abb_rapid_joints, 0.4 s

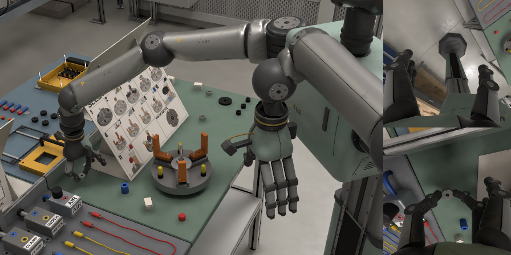R joints 82 37 -125 40 -56 24 -114, 619 -496 42, 1 0 -100, -80 -60 0, 19, tips 0 -19 144, 23 78 145, 0 18 146, -23 84 143. L joints 134 38 -87 140 -81 45 -73, 311 129 439, 0 0 -100, 0 -100 0, 126, tips 0 76 145, 23 -74 147, 0 -74 147, -23 -74 147. Torso joints 869. Base. Camera 694 789 1119, -27 -76 -59, -94 34 -1
T_ROB_R: MoveAbsJ [82.0,37.0,-125.5,40.4,-56.1,24.3,-113.9], vmax, fine, tool0;
T_ROB_R: g_MoveTo 19.4;
T_ROB_R: Set_thumb [0.0,-19.3,144.4];
T_ROB_R: Set_index [23.0,77.9,144.8];
T_ROB_R: Set_middle [0.0,17.8,146.2];
T_ROB_R: Set_ring [-23.0,83.6,142.9];
T_ROB_L: MoveAbsJ [134.0,38.4,-86.8,139.9,-80.6,45.1,-73.4], vmax, fine, tool0;
T_ROB_L: g_MoveTo 126.1;
T_ROB_L: Set_thumb [0.0,75.7,144.9];
T_ROB_L: Set_index [23.0,-74.1,146.5];
T_ROB_L: Set_middle [0.0,-74.1,146.5];
T_ROB_L: Set_ring [-23.0,-74.1,146.5];
Set_torso [869.1];
Set_base [0.0,0.0,0.0];

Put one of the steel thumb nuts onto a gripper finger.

T_ROB_R: MoveAbsJ [88.6,38.5,-124.1,53.2,-59.6,18.6,-114.5], vmax, fine, tool0;
T_ROB_R: g_MoveTo 4.9;
T_ROB_R: Set_thumb [0.0,-9.3,140.6];
T_ROB_R: Set_index [23.0,77.5,144.9];
T_ROB_R: Set_middle [0.0,2.7,140.8];
T_ROB_R: Set_ring [-23.0,82.0,143.7];
Set_base [-0.1,0.0,0.0];
